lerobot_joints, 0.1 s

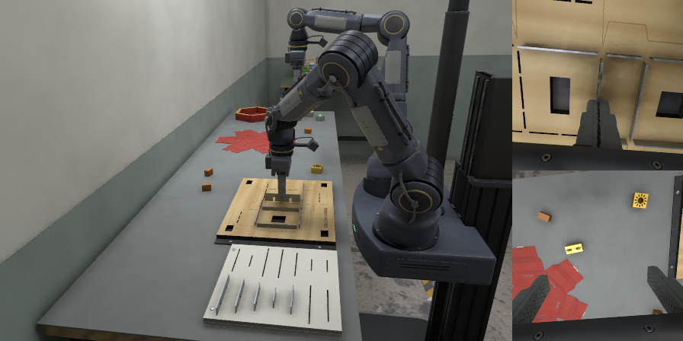R joints -14 1 -19 79 -20 97 -8, 373 -362 276, 0 0 -100, 0 100 0, 110. L joints -12 32 22 109 -34 58 55, 389 50 34, 0 0 -100, -1 100 0, 1. Torso joints 457. Base. Camera 282 1065 512, 16 -91 -37, -99 -17 -3
{"right_j1.pos": -13.9, "right_j2.pos": 1.0, "right_j3.pos": -19.3, "right_j4.pos": 79.3, "right_j5.pos": -19.9, "right_j6.pos": 97.4, "right_j7.pos": -8.4, "right_grip.pos": 100, "left_j1.pos": -11.7, "left_j2.pos": 31.9, "left_j3.pos": 22.1, "left_j4.pos": 108.9, "left_j5.pos": -34.3, "left_j6.pos": 57.7, "left_j7.pos": 55.2, "left_grip.pos": 1, "t1.pos": 457.4, "forward.pos": 0.0, "left.pos": 0.0, "turn_left.pos": 0.0}

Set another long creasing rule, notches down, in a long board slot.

{"right_j1.pos": -13.9, "right_j2.pos": 1.0, "right_j3.pos": -19.3, "right_j4.pos": 79.3, "right_j5.pos": -19.9, "right_j6.pos": 97.4, "right_j7.pos": -8.4, "right_grip.pos": 100, "left_j1.pos": -11.7, "left_j2.pos": 32.3, "left_j3.pos": 21.8, "left_j4.pos": 109.1, "left_j5.pos": -34.6, "left_j6.pos": 57.2, "left_j7.pos": 55.4, "left_grip.pos": 0, "t1.pos": 457.4, "forward.pos": 0.0, "left.pos": 0.1, "turn_left.pos": 0.0}
